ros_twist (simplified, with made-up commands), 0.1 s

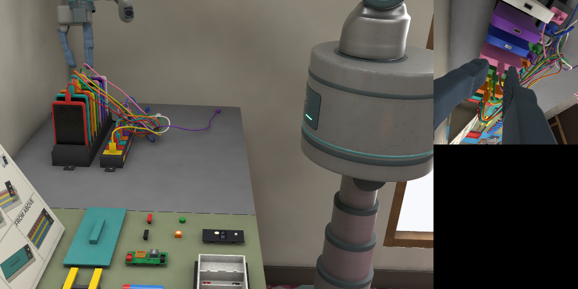R 740 -89 202, -9 31 -95, -99 -11 6, 25. Base. Camera 444 1160 539, -4 -91 -40, -100 2 4

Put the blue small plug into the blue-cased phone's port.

twist: {linear: {x: -0.129, y: -0.090, z: 0.074}, angular: {x: -0.31, y: -0.07, z: 0.09}}
gripper: {position: 0.025}
cmd_vel: {linear: {x: 0.000, y: 0.000}, angular: {z: 0.00}}
